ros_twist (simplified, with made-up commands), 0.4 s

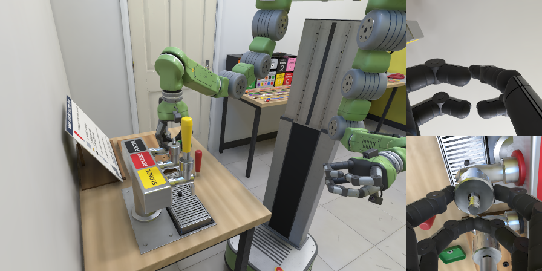R 603 -177 240, 0 0 -100, 89 -45 0, 34, tips 19 -25 146, 18 25 146, -18 5 139, -18 -5 139. L 522 282 293, 92 -36 -16, 40 85 35, 0, tips 0 0 147, 18 -11 108, -18 -11 108, -18 11 108. Base. Camera 1010 352 605, -64 -62 -45, -71 70 4

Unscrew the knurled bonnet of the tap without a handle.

right_twist: {linear: {x: 0.036, y: 0.001, z: 0.001}, angular: {x: 0.01, y: -0.01, z: 2.12}}
right_gripper: {position: 0.019}
right_thumb: {thumb_x: 0.000, thumb_y: -0.003, thumb_z: 0.004}
right_index: {index_x: 0.000, index_y: 0.006, index_z: 0.011}
right_middle: {middle_x: 0.000, middle_y: 0.004, middle_z: 0.007}
right_ring: {ring_x: 0.000, ring_y: -0.005, ring_z: 0.005}
left_twist: {linear: {x: 0.000, y: 0.000, z: 0.000}, angular: {x: 0.00, y: 0.00, z: 0.00}}
left_gripper: {position: 0.000}
left_thumb: {thumb_x: 0.000, thumb_y: 0.000, thumb_z: 0.000}
left_index: {index_x: 0.000, index_y: 0.000, index_z: 0.000}
left_middle: {middle_x: 0.000, middle_y: 0.000, middle_z: 0.000}
left_ring: {ring_x: 0.000, ring_y: 0.000, ring_z: 0.000}
cmd_vel: {linear: {x: 0.000, y: 0.000}, angular: {z: 0.000}}
